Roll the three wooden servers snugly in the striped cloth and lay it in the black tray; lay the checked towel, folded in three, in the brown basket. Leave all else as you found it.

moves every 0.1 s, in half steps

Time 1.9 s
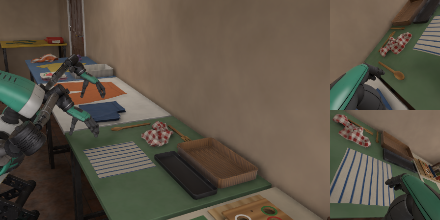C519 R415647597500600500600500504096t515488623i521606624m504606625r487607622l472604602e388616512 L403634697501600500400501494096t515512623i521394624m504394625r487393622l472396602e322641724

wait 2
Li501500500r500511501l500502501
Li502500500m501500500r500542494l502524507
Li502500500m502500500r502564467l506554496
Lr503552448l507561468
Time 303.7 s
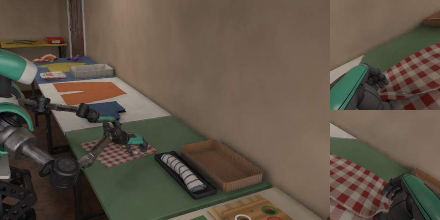C519 R472679620511593535577470556037t515521624i521572626m504572625r488573622l472575609e417649510 L439678668536593500423530444036t516479625i521428625m504428625r488427622l472425609e329650699

R489464486498500501500 L482460491e498480510
R493446485494500505500 L485444497496500508500
R503438495486498509500 L494438505496502517500
R521452519478492511500 L520452518498508525500
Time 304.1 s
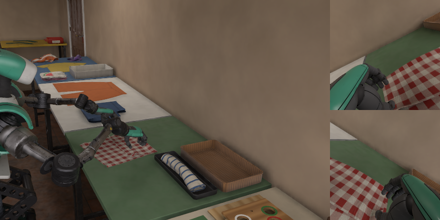C519 R471669617508595531578475558037t515521624i521572626m504572625r488573622l472575609e419645510 L436668668532595498421525443037t516479625i521428625m504428625r488427622l472425609e330645700

R531472544471486509500 L546474527500514531500
R537488560467482507500 L562488532501516533500
R538496565468480505500 L565494532504516530500
R542504564471482503500 L565504532504516527500
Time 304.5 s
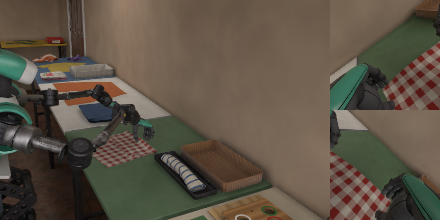C519 R480666629498600507570496571037t515521624i521572626m504572625r488573622l472575609e426639531 L448665675506600497411504454037t516479625i521428625m504428625r488427622l472425609e343639696

R545514558476486502500 L566516533505514525500
R543526543484492500500 L554526528504508515500
R533530525 L538530521
R520520509 L519520510502500499500
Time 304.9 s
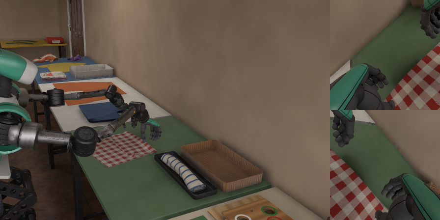C519 R487671636497600498566504575037t515521624i521572626m504572625r488573622l472575609e427635550 L458670680496600498409496458037t516479625i521428625m504428625r488427622l472425609e354636688

hold
hold
R499500498
R500504500500500500500 L500504500e498496504
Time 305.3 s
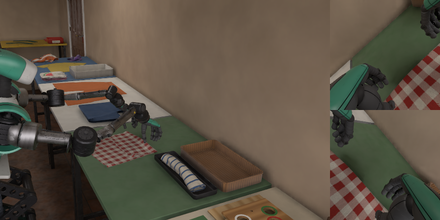C519 R488671636498600498566503575037t515521624i521572626m504572625r488573622l472575609e427636550 L458670680497600498409496458037t516479625i521428625m504428625r488427622l472425609e355636687

R504520502 L500522500
R505536503 L498538501
R504544502 L498546501
R501540502e497508500 L500540500
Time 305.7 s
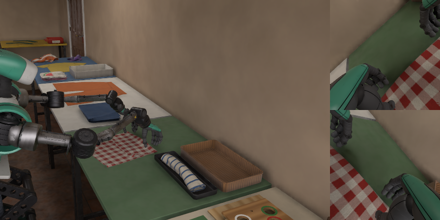C519 R489679637498600498566503575037t515521624i521572626m504572625r488573622l472575609e426638551 L458678680497600499409496458037t516479625i521428625m504428625r488427622l472425609e354638688

R500522500e499502498 L500524500
hold
hold
R500500500
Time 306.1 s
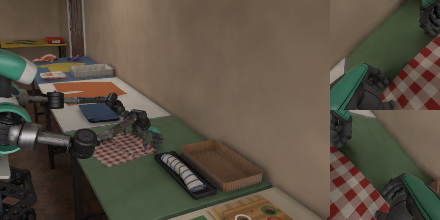C519 R489681637498600498566503575037t515521624i521572626m504572625r488573622l472575609e426638551 L458680680497600499409497458037t516479625i521428625m504428625r488427622l472425609e354639687

hold
L499500498
R497502500 L499504498
R497506500 L499506498
